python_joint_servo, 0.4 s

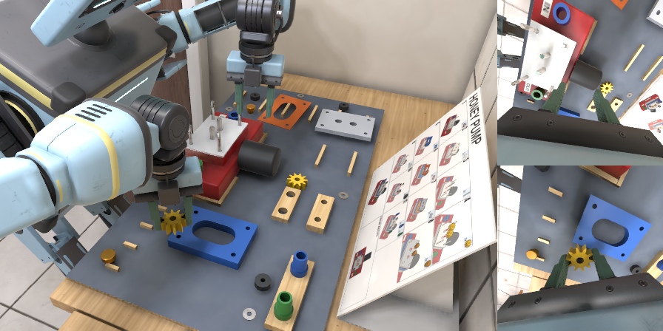R joints 145 44 -104 131 -72 82 -43, 367 -163 93, 0 0 -100, 81 59 0, 44. L joints 140 36 -87 115 114 -97 3, 406 128 176, -1 0 -100, 98 22 -1, 52. Torso joints 396. Base. Camera 685 -585 626, -30 73 -62, 92 39 1
right.servo_j([2.523, 0.767, -1.822, 2.280, -1.263, 1.423, -0.759])
right.gripper.move(0.044)
left.servo_j([2.444, 0.628, -1.524, 2.005, 1.983, -1.686, 0.056])
left.gripper.move(0.052)
torso.move(0.396)
base.move(0.000, 0.000, 0.000)

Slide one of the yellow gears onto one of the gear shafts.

right.servo_j([2.600, 0.487, -1.725, 2.164, -1.105, 1.401, -0.501])
right.gripper.move(0.041)
left.servo_j([2.377, 0.520, -1.602, 1.723, 1.865, -1.655, 0.030])
